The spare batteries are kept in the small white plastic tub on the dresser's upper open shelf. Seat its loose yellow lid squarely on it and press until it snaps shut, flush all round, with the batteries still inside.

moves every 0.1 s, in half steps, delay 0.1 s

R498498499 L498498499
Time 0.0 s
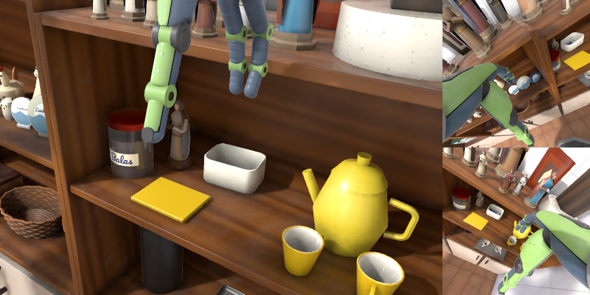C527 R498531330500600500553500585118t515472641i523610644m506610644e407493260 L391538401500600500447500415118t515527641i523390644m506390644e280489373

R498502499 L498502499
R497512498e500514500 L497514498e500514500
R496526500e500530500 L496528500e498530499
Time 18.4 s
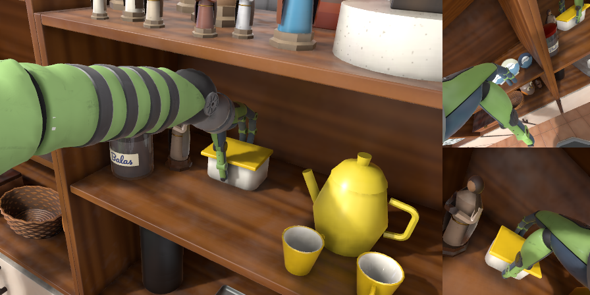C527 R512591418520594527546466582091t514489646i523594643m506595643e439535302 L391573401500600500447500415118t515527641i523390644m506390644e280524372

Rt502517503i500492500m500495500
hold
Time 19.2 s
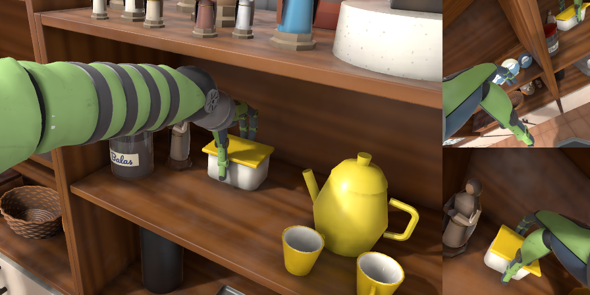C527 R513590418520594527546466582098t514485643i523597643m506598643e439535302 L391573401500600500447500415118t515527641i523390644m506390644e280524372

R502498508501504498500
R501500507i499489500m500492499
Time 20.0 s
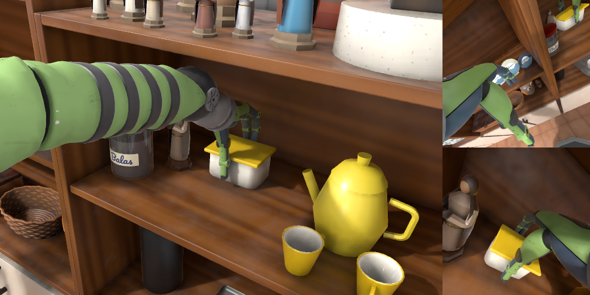C527 R514591419521594526549467581088t515494647i523595644m507596643e439536304 L391573401500600500447500415118t515527641i523390644m506390644e280524372

R497506498t499504499i500492499m500494499
R498498499
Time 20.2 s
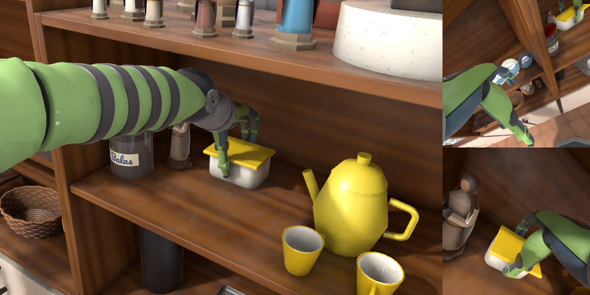C527 R514592419521594527548466581081t516498647i523593644m506594643e439536304 L391573401500600500447500415118t515527641i523390644m506390644e280524372

R498496499t500506499
Rt502516502i499491500m499493499
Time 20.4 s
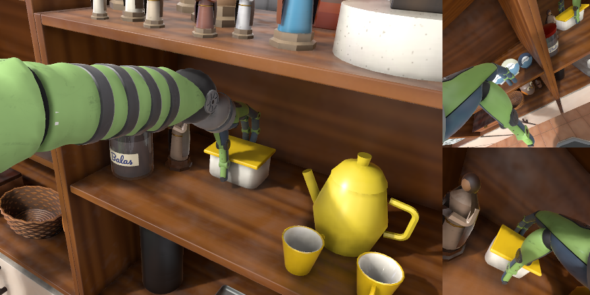C527 R514592419521594526549467581097t514486643i524597643m507598643e439536304 L391573401500600500447500415118t515527641i523390644m506390644e280524372

Rt502518504
hold
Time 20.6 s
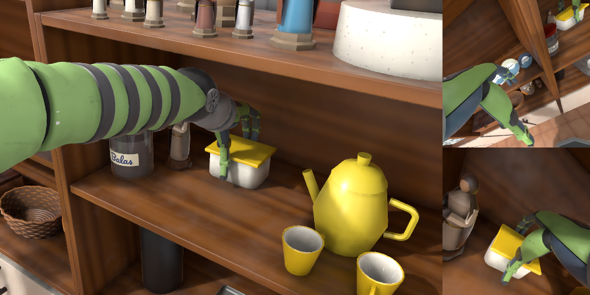C527 R514591419521594526549467581098t515486643i523599643m506599643e439536304 L391573401500600500447500415118t515527641i523390644m506390644e280524372

hold
Rt499503500i500494500
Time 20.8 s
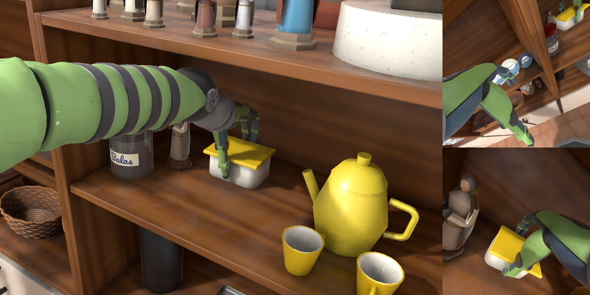C527 R514592419521594526549467581080t516498647i523593644m506594643e439536304 L391573401500600500447500415118t515527641i523390644m506390644e280524372

Rt500501502i500499500m500501500
Rt500500499i500502500m500502500
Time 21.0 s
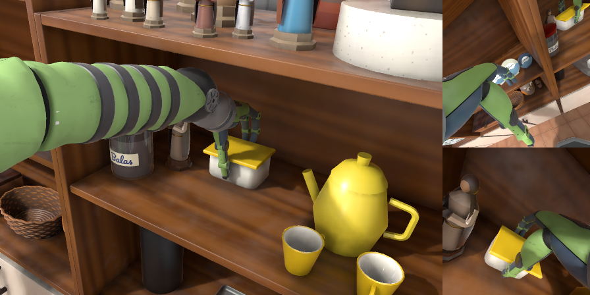C527 R514592419521594527549467581089t515491647i523595644m506595643e439536304 L391573401500600500447500415118t515527641i523390644m506390644e280524372

Rt501505499i499500500m500501500
Rt501504499i500499500
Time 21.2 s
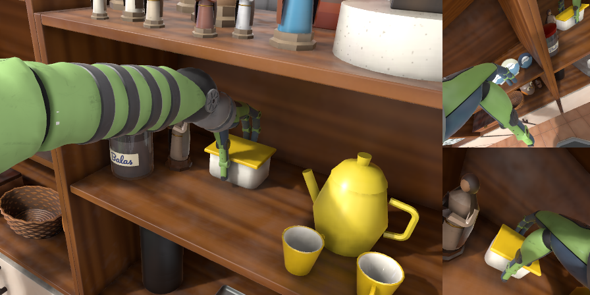C527 R514592419521594526549467581096t515489645i523599643m506599643e439536304 L391573401500600500447500415118t515527641i523390644m506390644e280524372

Rt501503501i500499500m500499500
Rt501505502i500501500m500501500
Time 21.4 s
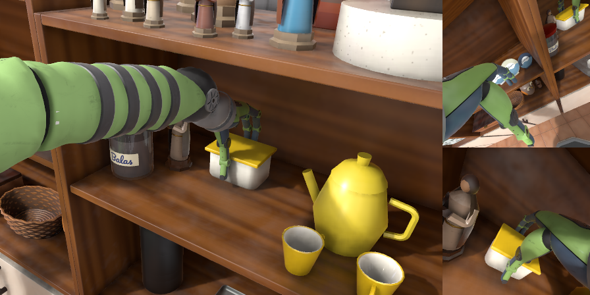C527 R514591419521594526549467581099t516488644i523601643m506601643e439536304 L391573401500600500447500415118t515527641i523390644m506390644e280524372

Rt500495497i500501500
Rt499490496i500502501m500501501
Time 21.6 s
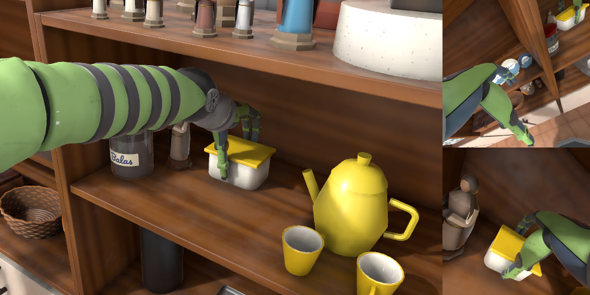C527 R514592419521594526549467581093t516493646i523601643m506601643e439536304 L391573401500600500447500415118t515527641i523390644m506390644e280524372

Rt499490498
hold
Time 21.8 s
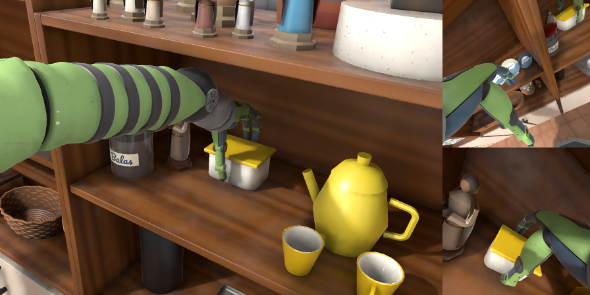C527 R514592419521594526549467581103t516485643i523602644m506602643e439536304 L391573401500600500447500415118t515527641i523390644m506390644e280524372

Ri500499500
hold
Rt500499500
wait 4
R497490498
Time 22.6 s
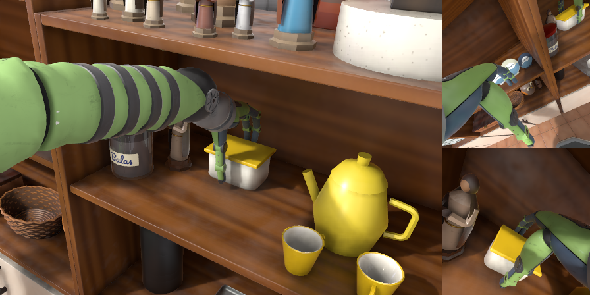C527 R514592419521594526549467581106t515480643i523601644m506601644e439536304 L391573401500600500447500415118t515527641i523390644m506390644e280524372

R495482497503500499500
R491478488504500498500
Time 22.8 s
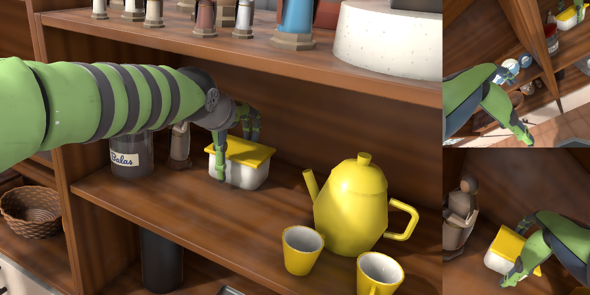C527 R514591419521594527549467581106t515480643i523601644m506601644e439536304 L391573401500600500447500415118t515527641i523390644m506390644e280524372

R483484474505500496500
R473490455
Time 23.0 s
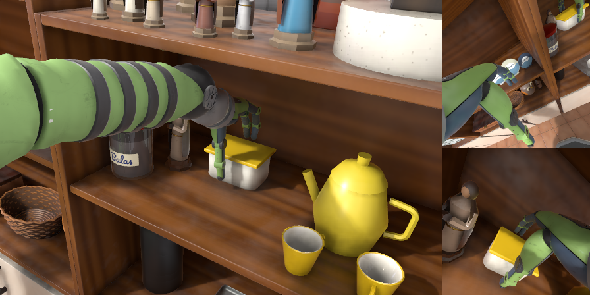C527 R513589418521594528548465580106t515480643i523601644m506601644e438535302 L391573401500600500447500415118t515527641i523390644m506390644e280524372

R466494442
R470498447
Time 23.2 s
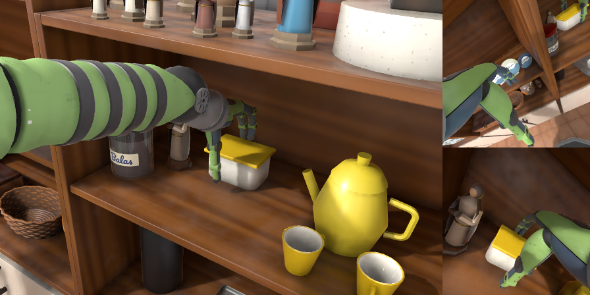C527 R510588413522593529548464580106t515480643i523601644m506601644e436533298 L391573401500600500447500415118t515527641i523390644m506390644e280524372

R478500462
R488502481
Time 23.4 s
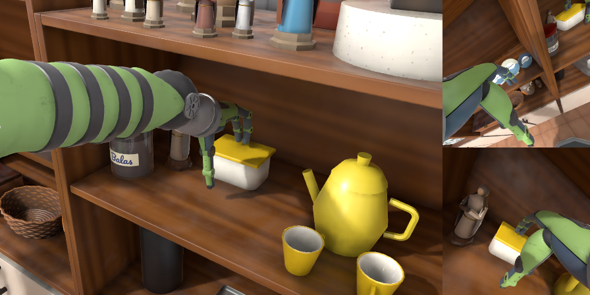C527 R508588409523593529548463580106t515480643i523601644m506601644e433532293 L391573400500600500447500415118t515527641i523390644m506390644e280524372

R493498492
hold
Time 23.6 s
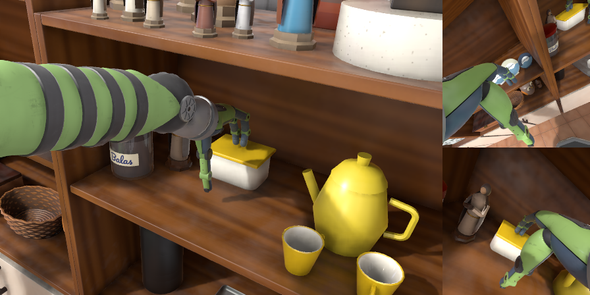C527 R507589407522593529548464580106t515480643i523601644m506601644e432531291 L391573401500600500447500415118t515527641i523390644m506390644e281524372

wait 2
R498498499
R498502499
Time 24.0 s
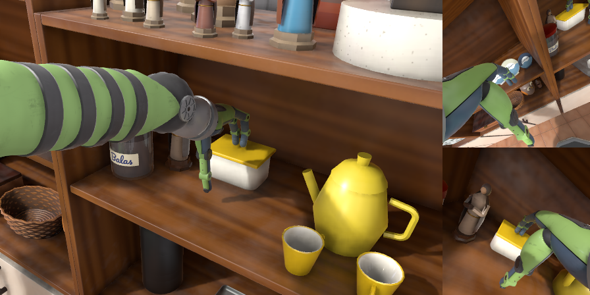C527 R507589407522593529548464580106t515480643i523601644m506601644e432531291 L391573401500600500447500415118t515527641i523390644m506390644e281524372

R498508499
R498510499
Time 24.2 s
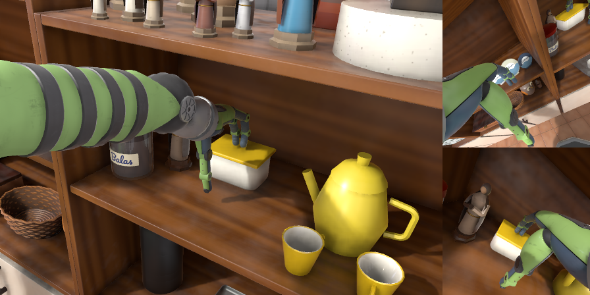C527 R507589407522593529548464580106t515480643i523601644m506601644e432531291 L391573401500600500447500415118t515527641i523390644m506390644e281524372

R498510499
R497510498499500502500
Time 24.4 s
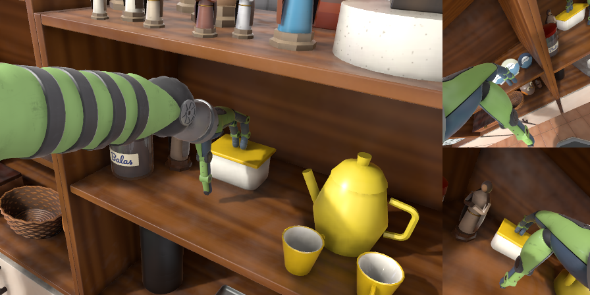C527 R507590407522593529548464580107t515480643i523601644m506602644e432531291 L391573401500600500447500415118t515527641i523390644m506390644e281524372

R497514498
R498518499496500502500
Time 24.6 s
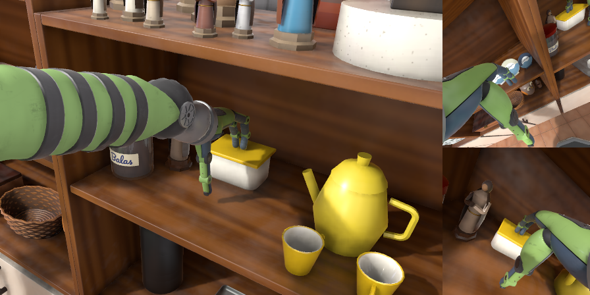C527 R507590407522593529548463580108t515480643i523602644m506603643e432531291 L391573401500600500447500415118t515527641i523390644m506390644e280524373

R497522501i501499500
R499524502
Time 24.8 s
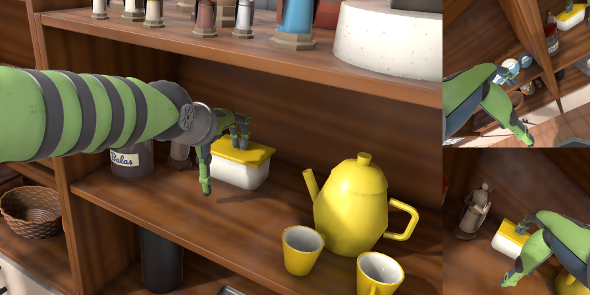C527 R507591407523593530548463579108t515480643i523603644m506603643e432531291 L391573401500600500447500415118t515527641i523390644m506390644e281524373

R499528502493500505500m501497501
R499530502i501498501m501497502
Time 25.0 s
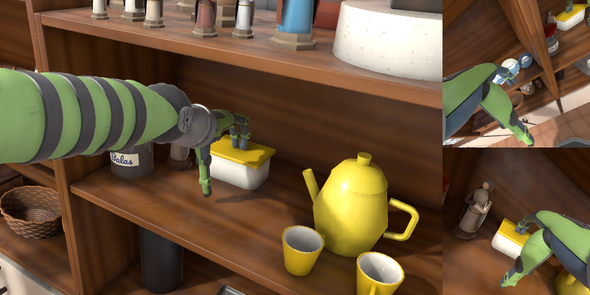C527 R507591407523592531548462579108t515480643i523603643m506603643e432531291 L391573400500600500447500415118t515527641i523390644m506390644e281524373

R499534502m500496502
R499538502i500497501
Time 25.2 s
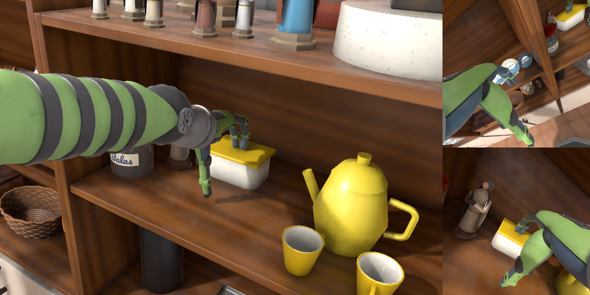C527 R507591407523592531548461579109t515480643i523604643m506604642e432531291 L391573400500600500447500415118t515527641i523390644m506390644e281524373

R502500501499500502500i500496501m500494503
R502498501i500495501
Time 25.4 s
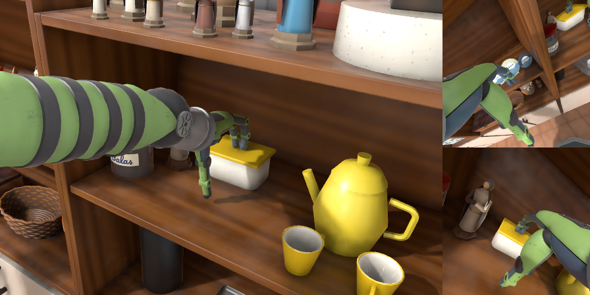C527 R507592407524592532547460578109t515480643i523604643m506605642e432531291 L391573400500600500447500415118t515527641i523390644m506390644e281524373

R501498503m500493502
Ri500499500
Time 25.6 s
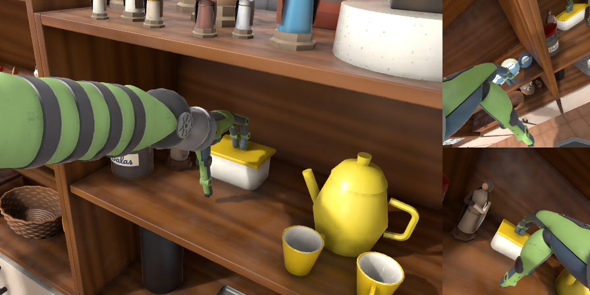C527 R507591407524591533547459578106t515480643i523600644m507601645e432531290 L391573401500600500447500415118t515527641i523390644m506390644e281524372

R498504499495500502500i500501500
hold
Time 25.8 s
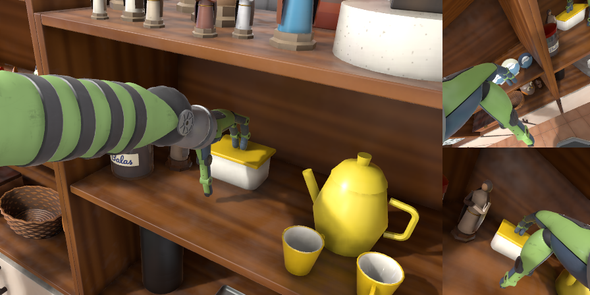C527 R507591407524592533548460578106t515480643i523600644m506601644e432531290 L391573401500600500447500415118t515527641i523390644m506390644e281524373

R497502498499500502500
R497492498507498504500
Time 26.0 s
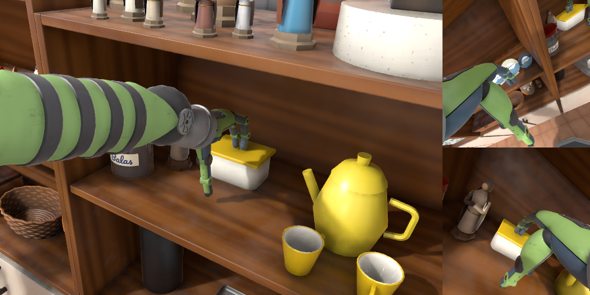C527 R507591407524592532547460579106t515480643i523600644m507601644e432531291 L391573401500600500447500415118t515527641i523390644m506390644e281524373

R498484496512498502500m499497500
R499478497
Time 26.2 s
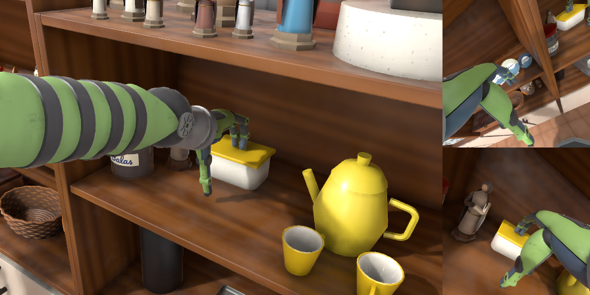C527 R507590407523591535547458578105t515480643i523601644m506599645e432531290 L391573401500600500447500415118t515527641i523390644m506390644e281524373

R494480494m500503499
R485486487
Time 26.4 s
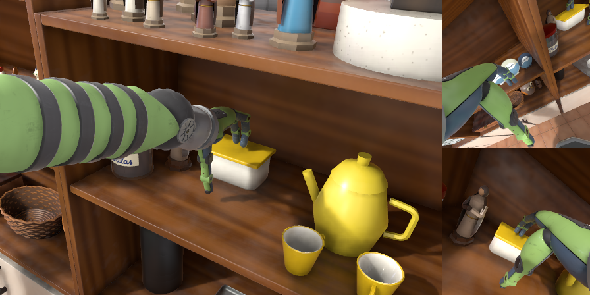C527 R507588407523590538547456576105t515480643i523601644m506598645e432531288 L391573401500600500447500415118t515527641i523390644m506390644e281524372

R471490470i500501499m500503499
R456490452
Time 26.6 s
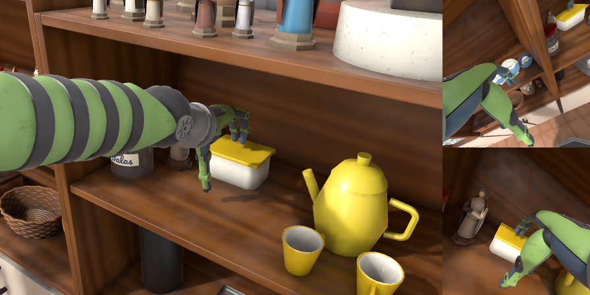C527 R506587406523590538547456577106t515480643i523601644m506601644e431531287 L391573401500600500447500415118t515527641i523390644m506390644e281524372

R442488435t500498500i500502500m500502500
R432490420
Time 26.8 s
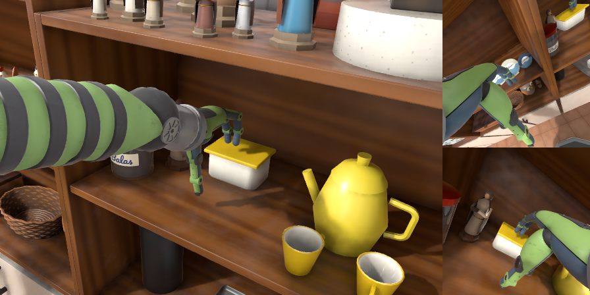C527 R502586401523590538547456576107t515480643i523601643m506602644e428529283 L391573401500600500447500415118t515527641i523390644m506390644e281524372

R427490410499502502500t500498499i500503500m500503500
R424492407
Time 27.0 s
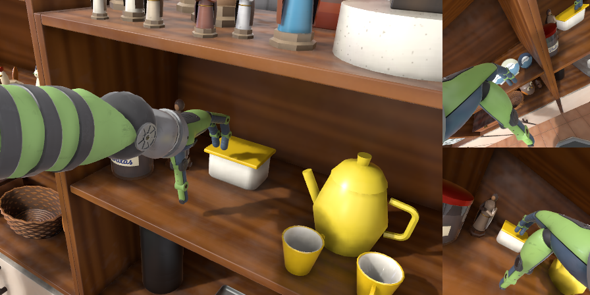C527 R495586393523590538547456576110t515478643i523603644m506603644e422528276 L391573401500600500447500415118t515527641i523390644m506390644e281524372

R424492407t500497499i500503500m500503500
R424494407497500501500
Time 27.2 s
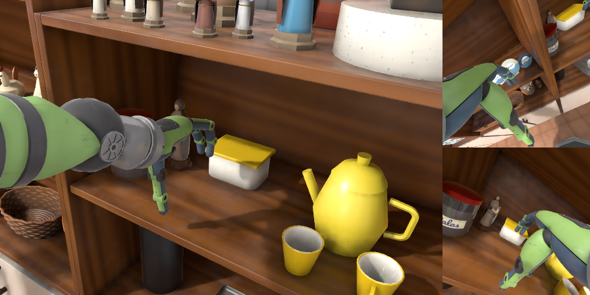C527 R488585384523590537548456576112t515478643i523605644m506605644e415527268 L391573401500600500447500415118t515527641i523390644m506390644e281524372

R428492409t500498499i500503500m500503500
R431494415496500502500
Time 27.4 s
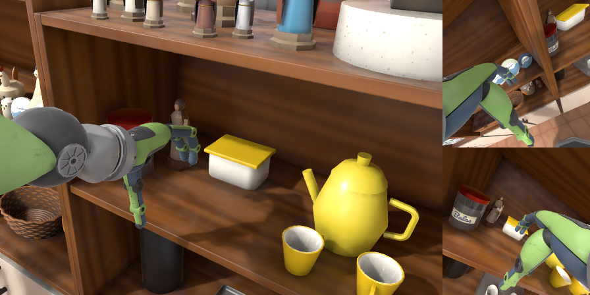C527 R481585376523590537548456576116t515475642i523606644m506606644e408528259 L391573401500600500447500415118t515527641i523390644m506390644e281524373

R440494427t500498500m500502500
R451496440
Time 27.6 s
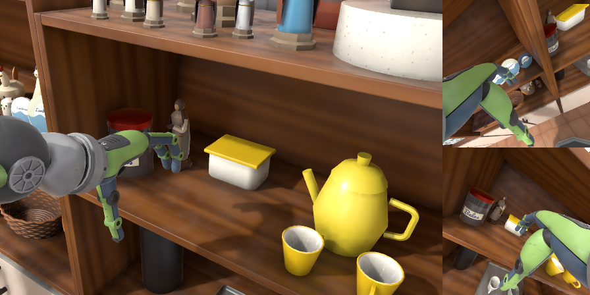C527 R475584368523590536548457576118t515475642i523608644m506608644e401530251 L391573401500600500447500415118t515527641i523390644m506390644e281524373

R465496457
R481498478
